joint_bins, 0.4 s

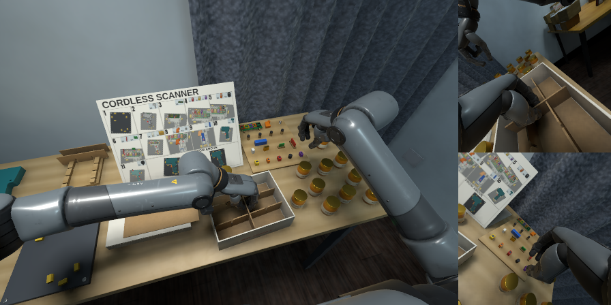R joints -2 44 6 128 38 -80 13, 514 -358 166, 8 -6 -100, 99 14 7, 18, tips 17 30 123, 25 64 124, 6 64 125, -13 40 67. L joints 60 36 -81 111 70 -37 -2, 407 -134 45, -8 -13 -99, -4 99 -12, 2, tips 17 -37 123, 24 -56 125, 6 -55 125, -14 -43 56. Torso joints 657. Base. Camera 127 -18 611, 66 -15 -74, -22 -97 0

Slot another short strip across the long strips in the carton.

128 128 128 128 128 128 128 49 128 128 128 128 128 128 128 128 128 128 128 128 129 129 129 130 129 127 129 54 128 134 128 129 120 128 128 120 128 128 130 134 128 128 128 128
